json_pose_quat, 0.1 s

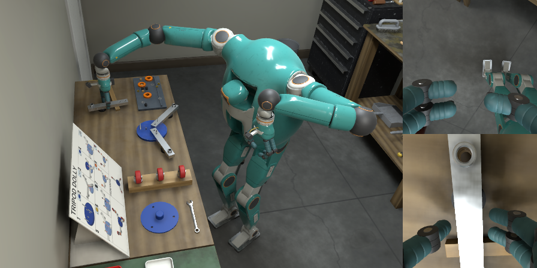R 523 -489 33, 1 1 -100, -29 -96 -1, 41, tips 0 -29 145, 12 29 147, -12 28 146. L 309 304 212, 0 0 -100, 0 -100 0, 26, tips 0 23 129, 12 -21 131, -12 -21 131. Base. Camera 1143 955 1187, -49 -57 -66, -79 61 5
{"right": {"position": [0.523, -0.489, 0.033], "rotation": [0.006, -0.989, 0.146, -0.004], "gripper": 0.041, "thumb": [0.000, -0.029, 0.145], "index": [0.012, 0.029, 0.147], "middle": [-0.012, 0.028, 0.146]}, "left": {"position": [0.309, 0.304, 0.212], "rotation": [0.001, 1.000, 0.000, -0.002], "gripper": 0.026, "thumb": [0.000, 0.023, 0.129], "index": [0.012, -0.021, 0.131], "middle": [-0.012, -0.021, 0.131]}, "base": [0.000, 0.000, 0.000]}

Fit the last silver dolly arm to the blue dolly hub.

{"right": {"position": [0.522, -0.489, 0.030], "rotation": [0.005, -0.989, 0.146, -0.005], "gripper": 0.042, "thumb": [0.000, -0.031, 0.145], "middle": [-0.012, 0.029, 0.147]}, "left": {"index": [0.012, -0.020, 0.130], "middle": [-0.012, -0.020, 0.130]}}
